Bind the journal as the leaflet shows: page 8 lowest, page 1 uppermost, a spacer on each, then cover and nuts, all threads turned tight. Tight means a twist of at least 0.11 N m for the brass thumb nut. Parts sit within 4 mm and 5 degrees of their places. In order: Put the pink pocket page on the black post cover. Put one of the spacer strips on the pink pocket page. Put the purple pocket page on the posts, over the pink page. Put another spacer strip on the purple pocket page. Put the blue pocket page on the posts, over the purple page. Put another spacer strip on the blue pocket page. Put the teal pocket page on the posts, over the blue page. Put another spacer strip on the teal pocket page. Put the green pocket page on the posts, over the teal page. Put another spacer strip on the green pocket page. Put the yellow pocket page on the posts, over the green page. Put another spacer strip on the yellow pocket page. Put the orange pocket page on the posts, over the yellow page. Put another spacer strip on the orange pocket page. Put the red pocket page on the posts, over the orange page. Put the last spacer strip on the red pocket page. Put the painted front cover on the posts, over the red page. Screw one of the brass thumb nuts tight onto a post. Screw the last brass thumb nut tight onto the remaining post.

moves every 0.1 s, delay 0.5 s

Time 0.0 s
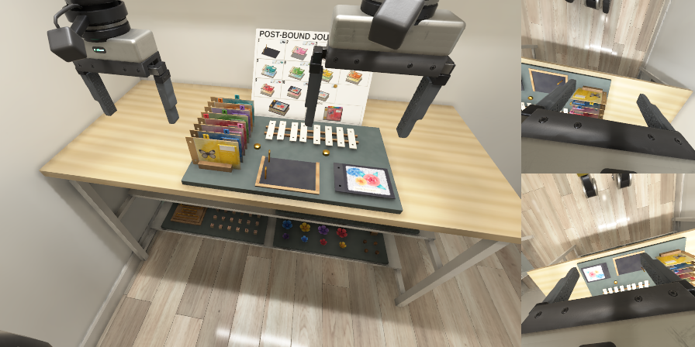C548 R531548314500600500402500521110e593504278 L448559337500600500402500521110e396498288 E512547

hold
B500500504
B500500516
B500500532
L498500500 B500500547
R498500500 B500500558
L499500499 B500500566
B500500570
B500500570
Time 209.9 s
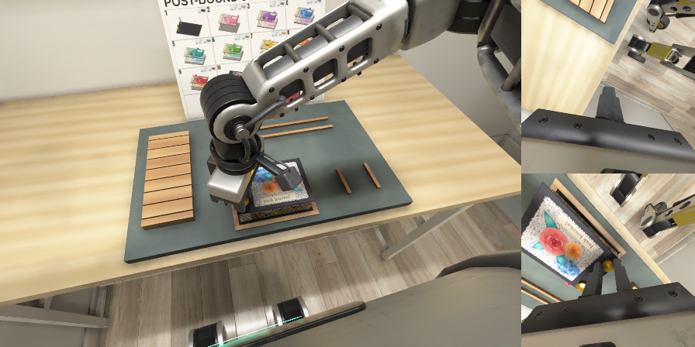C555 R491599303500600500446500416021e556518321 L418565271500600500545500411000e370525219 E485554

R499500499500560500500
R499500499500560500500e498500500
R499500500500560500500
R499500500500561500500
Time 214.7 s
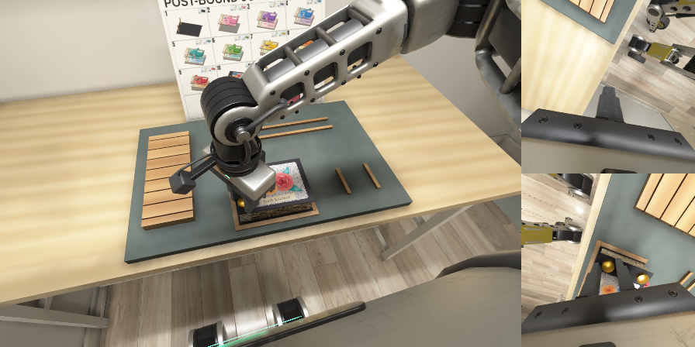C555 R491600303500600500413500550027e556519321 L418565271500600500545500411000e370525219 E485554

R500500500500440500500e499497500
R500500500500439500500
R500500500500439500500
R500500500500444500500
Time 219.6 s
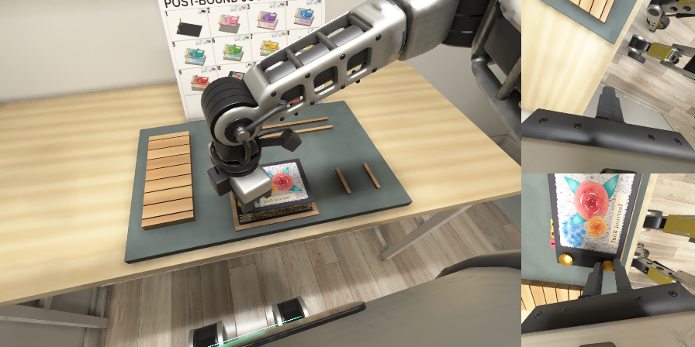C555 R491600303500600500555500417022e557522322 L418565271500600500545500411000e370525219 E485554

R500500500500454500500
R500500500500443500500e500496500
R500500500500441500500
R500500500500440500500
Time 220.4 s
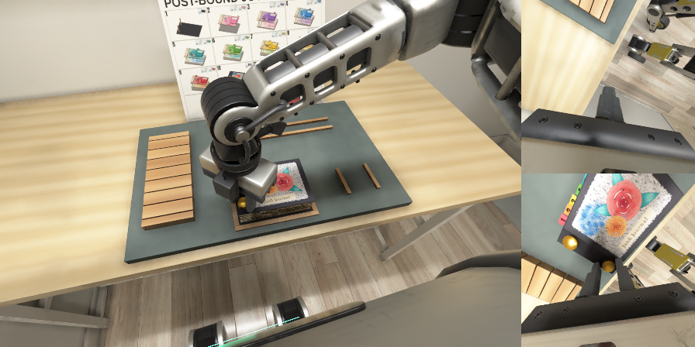C555 R491600303500600500595500469027e557521321 L418565271500600500545500411000e370525219 E485554

R500500500500441500500e499496500
R500500500500441500500
R500500500500441500500
R500500500500441500500
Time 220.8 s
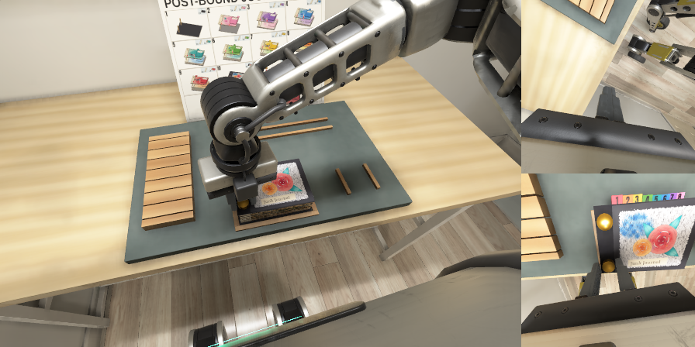C555 R491600303500600500584501554027e557520321 L418565271500600500545500411000e370525219 E485554

R500500500500441500500
R500500500500441500500e500497500
R500500500500440500500
R500500500500440500500
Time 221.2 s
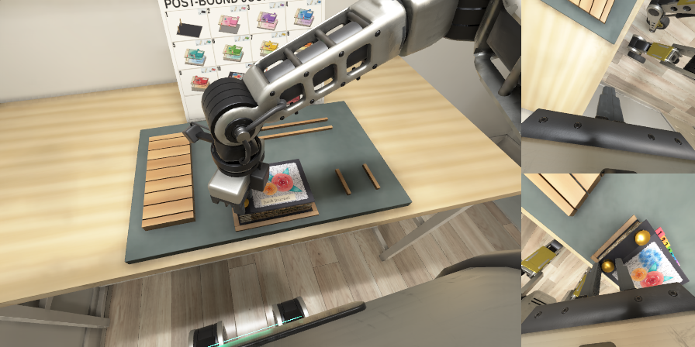C555 R491601303500600499513501599027e556520321 L418566271500600500545500411000e370525219 E485554

R500500500500445500500
R500500500500466500500
R500500500500487500500
hold
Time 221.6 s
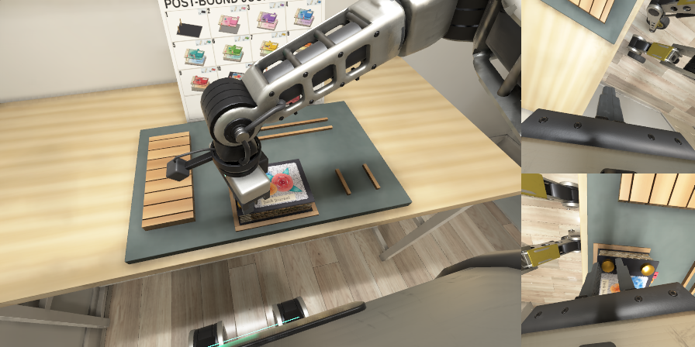C555 R491600303500600500432500573027e556519321 L418566271500600500545500411000e370525219 E485554

hold
R500500500500501500473
hold
hold
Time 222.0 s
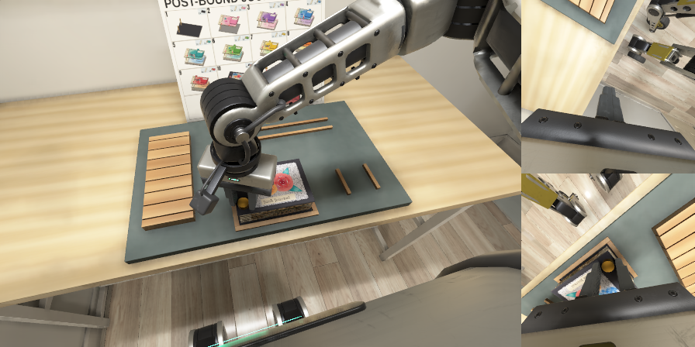C555 R491600303500600500402500518027e556519321 L418565271500600500545500411000e370525219 E485554

hold
R500500500500504500500e500497500
R500500500500524500500e501496500
R500500500500546500500
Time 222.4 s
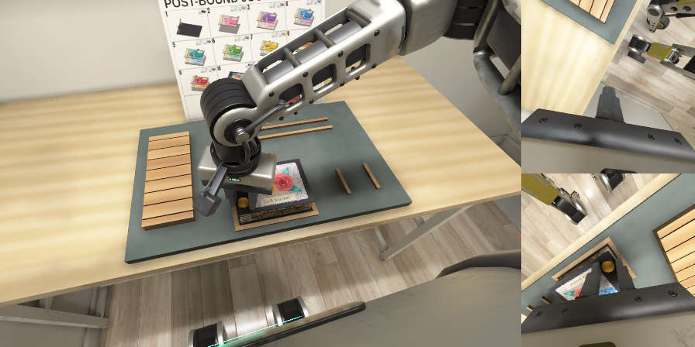C555 R491600303501600500402500518021e556519321 L418565271500600500545500411000e370525219 E485554

R500500500500557500500
R500500500500559500500
R499500500500559500500e499500500
R499499500501559500500
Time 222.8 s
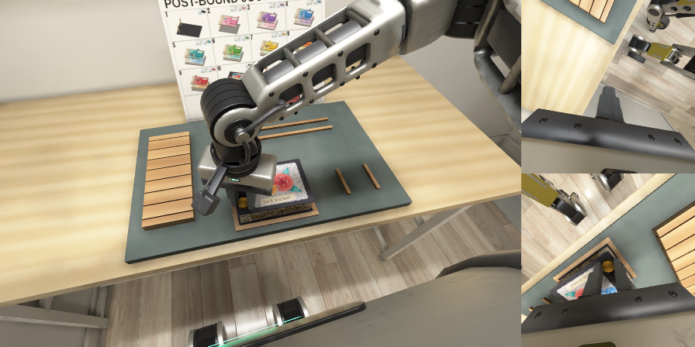C555 R491600303500600500405500532021e556519321 L418565271500600500545500411000e370525219 E485554

R499499500501559500500
R500499500501559501500
R500499500501559501500e502501500
R500500500500559500500
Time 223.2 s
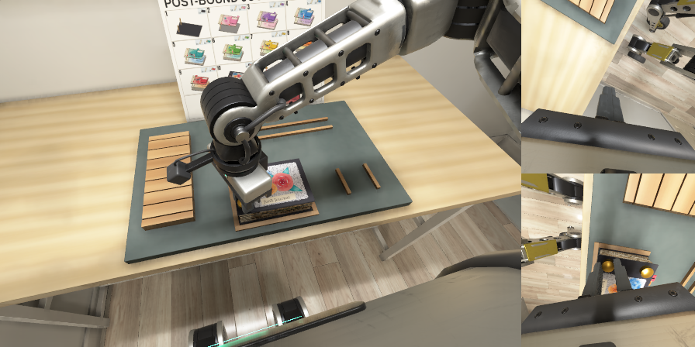C555 R491600303501600500462501593021e556519321 L418565271500600500545500411000e370525219 E485554

R499500500500560500500e499499500
R500500500500560500500
R500501500500560500500
R500501500500560500500
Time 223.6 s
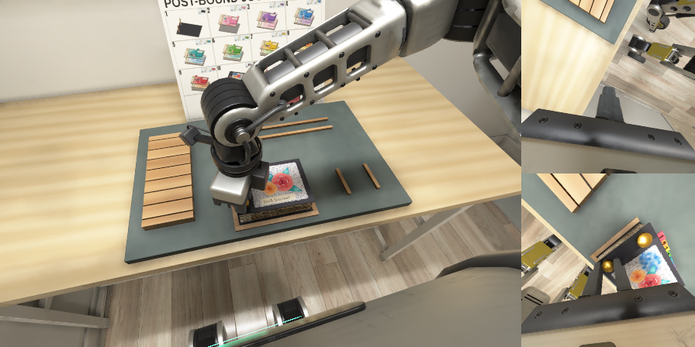C555 R491600303500600500546500589021e556520321 L418565271500600500545500411000e370525219 E485554

R500501500500560500500e499501500
R500501500500560500500
R500501500500560500500
R500501500500556500500
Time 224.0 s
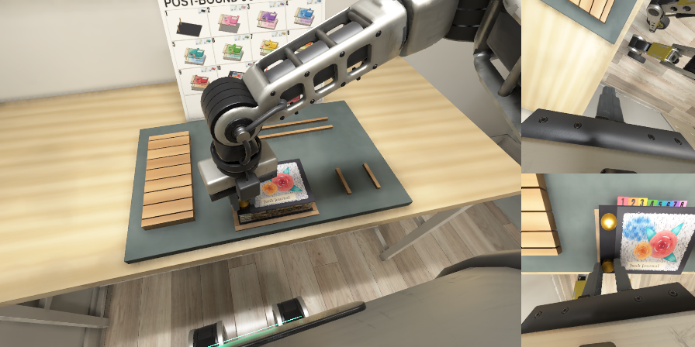C555 R491600303500600500598500521022e556520321 L418565271500600500545500411000e370525219 E485554

R500500500500536500500
hold
R500500500
R500500500500501500500
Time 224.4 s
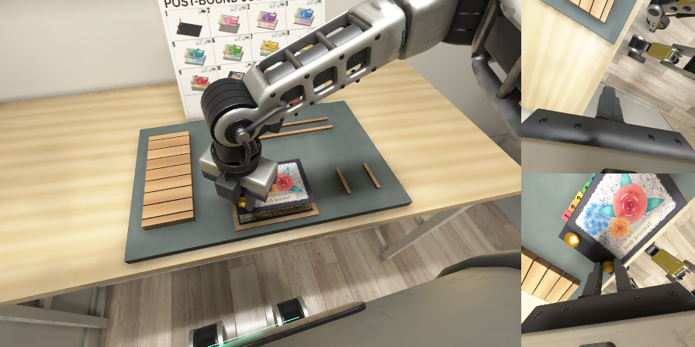C555 R491600303500600500579500438022e557522322 L418565271500600500545500411000e370525219 E485554

hold
hold
R500500500500500500510
R500500500500500500509
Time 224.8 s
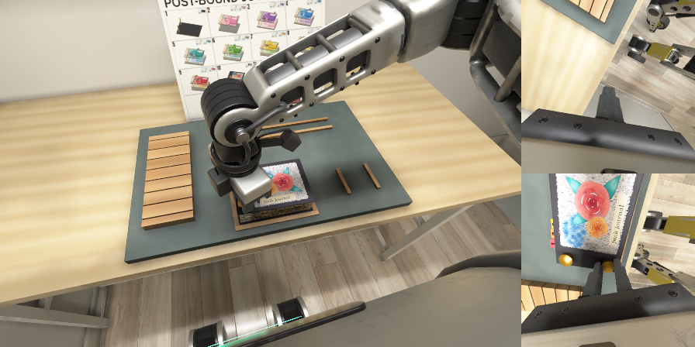C555 R491601303500600500555500417021e557522322 L418565271500600500545500411000e370525219 E485554

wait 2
R500499500
R500494500
R501487500500500500510
R505476500e509484498
R511466499e514477495
R523463499
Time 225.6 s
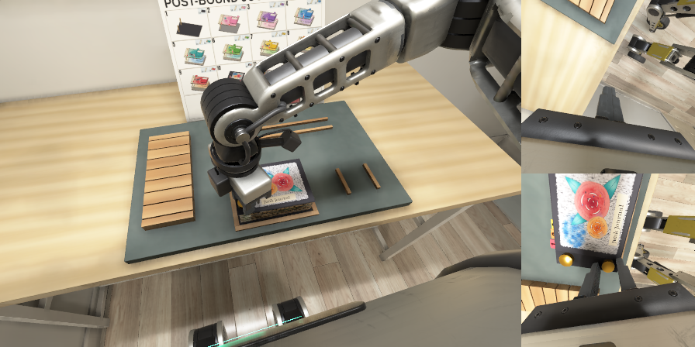C555 R491600303500600500555500417030e557522322 L418565271500600500545500411000e370525219 E485554

R533465499
R540471500
R542477501
R536485501
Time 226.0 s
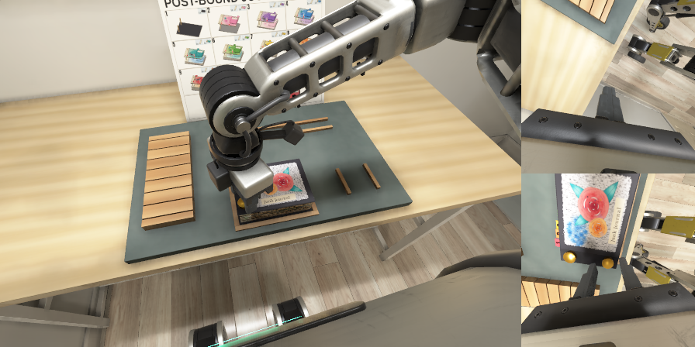C555 R493593303500600500555500417040e561516320 L418565271500600500545500411000e370525219 E485554

R526491502
R513496502
hold
R500500500
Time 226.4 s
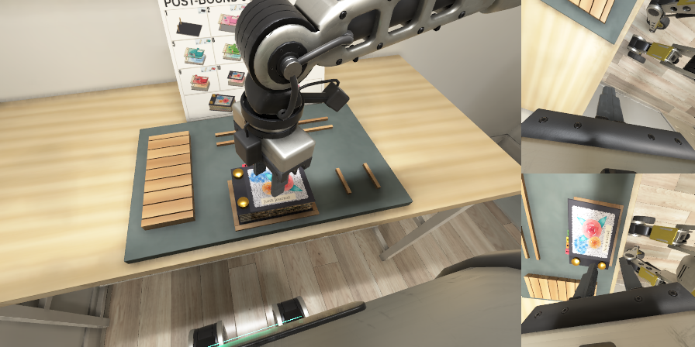C555 R507579302500600500555500417040e580510314 L418565271500600500545500411000e370525219 E485554

hold
hold
hold
hold
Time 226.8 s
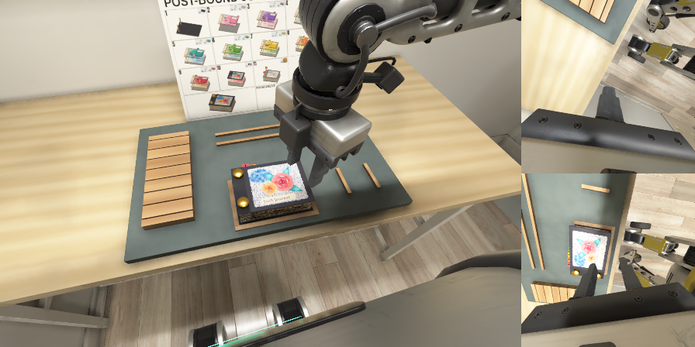C555 R517575303500600500556500417040e588510310 L418565271500600500545500411000e370525219 E485554

hold
hold
hold
hold
